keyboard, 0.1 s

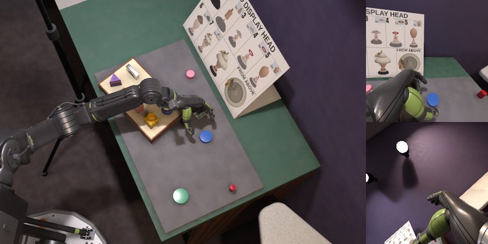R -112 1076 -40, 31 3 95, 92 -27 -29, 96, tips 15 -12 123, 21 106 124, 4 106 125, -13 107 122, -28 104 102. L 109 1403 537, 37 75 -54, -82 -1 -58, 46, tips 15 -5 124, 15 -88 125, 7 -44 74, -10 -40 66, -21 -40 59. Base. Camera 1486, 3 93 36, 100 -3 0

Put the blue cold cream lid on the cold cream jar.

L> f7 q1 x1
